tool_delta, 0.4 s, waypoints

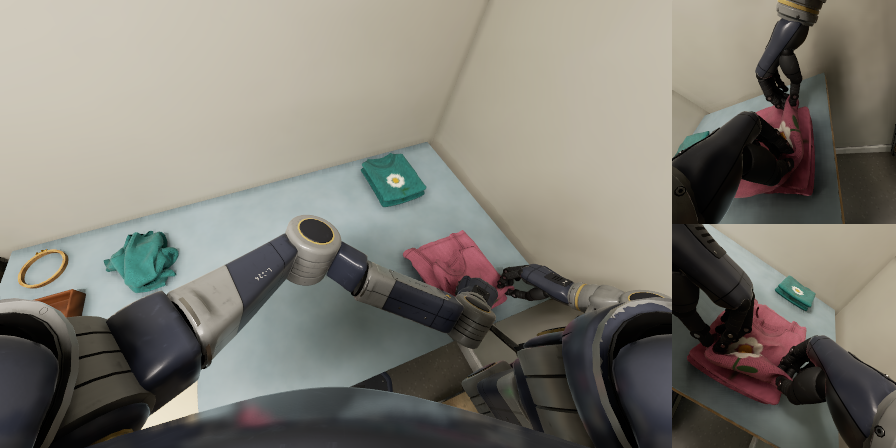R 451 645 194, -19 98 2, -40 -9 91, 2, tips 16 47 122, 22 65 125, 4 63 124, -12 61 121, -27 63 109. L 344 646 154, 14 99 -1, -69 9 -72, 1, tips 15 -38 124, 21 -53 126, 3 -56 125, -12 -47 120, -28 -50 109. Base. Head 0 58. Camera 730, 0 85 53, 100 0 0

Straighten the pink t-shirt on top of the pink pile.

R499482513500500500498t503523487i499486495m500493498r500500500 L511512514500500503499t504469485i499519491m501507497l500500500 B500500500
